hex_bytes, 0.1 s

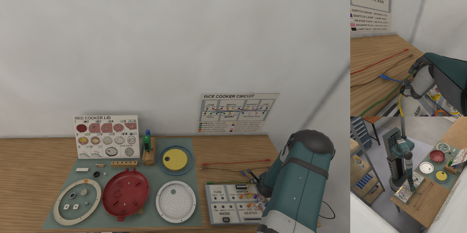R 463 894 463, -18 91 38, 90 0 43, 11, tips 17 28 107, 17 66 108, 6 43 74. Base. Camera 959, 0 66 75, 100 0 0

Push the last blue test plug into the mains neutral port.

85880888D8188017CEDFE800800800800800800800800800800800800
